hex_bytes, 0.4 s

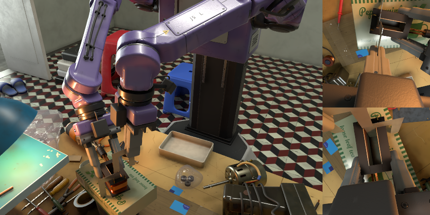R -123 477 485, 30 82 -49, -86 0 -51, 43. L -63 405 464, -10 99 -6, -51 0 86, 0. Camera 649, 0 54 84, 100 0 0

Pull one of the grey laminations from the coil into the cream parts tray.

800800800800800800A548078027B5800800800FFF
